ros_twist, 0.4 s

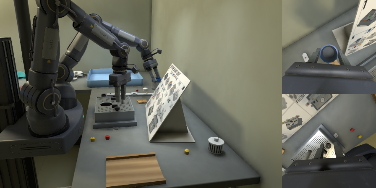R 370 -81 142, 0 0 -100, -63 -78 -1, 33. L 617 231 156, 37 -27 -89, -60 -80 0, 59. Base. Camera 309 -995 451, 16 94 -30, 99 -17 1

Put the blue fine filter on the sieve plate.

right_twist: {linear: {x: 0.001, y: 0.000, z: 0.000}, angular: {x: 0.00, y: 0.00, z: 0.00}}
right_gripper: {position: 0.033}
left_twist: {linear: {x: -0.270, y: -0.098, z: 0.021}, angular: {x: 0.00, y: 0.02, z: -0.45}}
left_gripper: {position: 0.054}
cmd_vel: {linear: {x: 0.000, y: 0.000}, angular: {z: 0.000}}
